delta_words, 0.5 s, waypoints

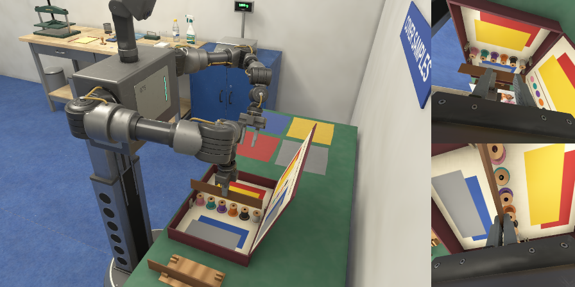R 42 831 894, 0 100 0, 39 0 92, 4. L 139 718 1079, -21 85 -49, 92 0 -40, 40. Base. Camera 1752, 0 56 83, 100 0 0

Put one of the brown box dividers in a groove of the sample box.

R right 23 down 13 away 45 tipaway 0 close 4 L right 0 B500500500
